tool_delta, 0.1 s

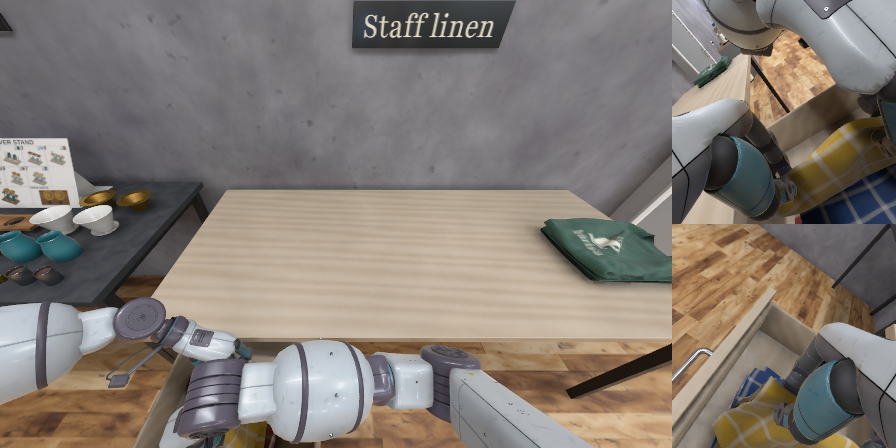R -257 656 68, 17 98 -1, -98 17 -1, 0, tips 21 52 151, 25 73 154, 6 70 153. L -262 656 206, 17 99 -1, -99 17 -1, 0, tips 23 -52 151, 28 -71 154, 7 -65 152. Base. Head 0 40. Camera 1457, 0 64 77, 100 0 0

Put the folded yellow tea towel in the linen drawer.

R500505503501500500500t505530485i504474489m501491495 L500505503501500500500t503469485i501525489m500507496 B500500500
